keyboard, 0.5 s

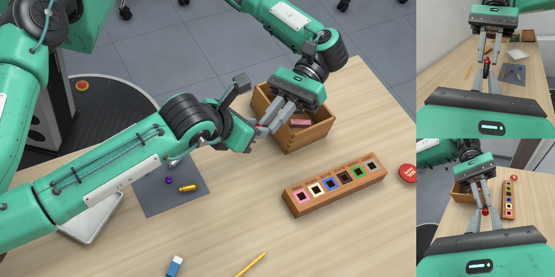R 166 784 541, 67 62 40, 64 -20 -74, 23. L 196 804 564, -60 28 -75, -68 32 66, 13. Camera 976, 8 84 54, 100 -9 0

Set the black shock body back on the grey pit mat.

R> r1 w1 k1 q1 l1 x23 L> x13
